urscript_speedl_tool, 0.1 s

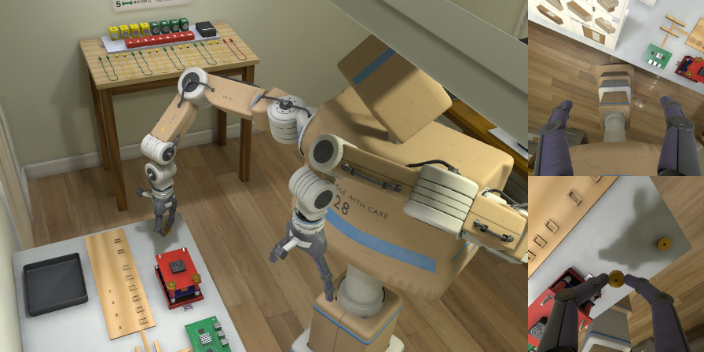R -242 1192 1210, 0 100 0, 35 0 94, 20, tips 0 -18 145, 0 18 146. L 120 862 752, 0 100 0, -75 0 67, 126, tips 0 75 146, 0 -74 147. Base. Camera 2095, 3 62 78, 100 -5 0

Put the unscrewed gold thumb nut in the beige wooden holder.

speedl(in_tool([0.088, 0.137, 0.115, -0.02, 0.00, 1.73]), a=5) # right
rq_move(245) # right
set_thumb([0.000, 0.000, 0.000]) # right
set_index([0.000, 0.000, 0.000]) # right
speedl(in_tool([0.000, 0.000, 0.000, 0.00, 0.00, 0.00]), a=5) # left
rq_move(0) # left
set_thumb([0.000, 0.000, 0.000]) # left
set_index([0.000, 0.000, 0.000]) # left
set_base([0.000, 0.000, 0.00])
